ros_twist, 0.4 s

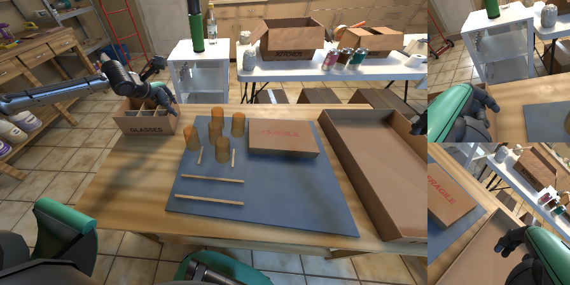R 502 -326 205, 0 0 -100, 93 37 0, 60, tips 15 9 124, 23 84 125, 7 85 125, -10 40 66, -21 39 60. L 545 347 136, 20 -35 -92, -87 -50 0, 39, tips 15 -10 125, 15 -84 125, 6 -43 74, -10 -40 66, -21 -39 59. Base. Head 20 40. Camera 151 29 474, 60 26 -75, 34 -94 -6

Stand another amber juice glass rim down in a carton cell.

right_twist: {linear: {x: 0.000, y: 0.000, z: 0.000}, angular: {x: 0.00, y: 0.00, z: 0.00}}
right_gripper: {position: 0.060}
right_thumb: {thumb_x: 0.000, thumb_y: 0.000, thumb_z: 0.000}
right_index: {index_x: 0.000, index_y: 0.000, index_z: 0.000}
right_middle: {middle_x: 0.000, middle_y: 0.000, middle_z: 0.000}
right_ring: {ring_x: 0.000, ring_y: 0.000, ring_z: 0.000}
right_little: {little_x: 0.000, little_y: 0.000, little_z: 0.000}
left_twist: {linear: {x: -0.087, y: -0.122, z: -0.009}, angular: {x: 0.01, y: -0.01, z: -0.71}}
left_gripper: {position: 0.039}
left_thumb: {thumb_x: 0.000, thumb_y: 0.000, thumb_z: 0.000}
left_index: {index_x: 0.000, index_y: 0.000, index_z: 0.000}
left_middle: {middle_x: 0.000, middle_y: 0.000, middle_z: 0.000}
left_ring: {ring_x: 0.000, ring_y: 0.000, ring_z: 0.000}
left_little: {little_x: 0.000, little_y: 0.000, little_z: 0.000}
cmd_vel: {linear: {x: 0.000, y: 0.000}, angular: {z: 0.000}}
head: {pan: 0.00, tilt: 0.00}
